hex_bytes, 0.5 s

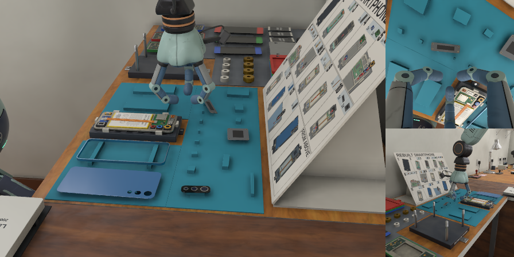R -15 367 803, 7 100 6, -16 7 -98, 30, tips 0 -23 132, 20 12 133, -20 12 133. Base. Camera 399, 0 47 88, 100 0 0

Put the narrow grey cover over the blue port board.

A0D65A9297B787F911C98800800800800800800800800800800800800
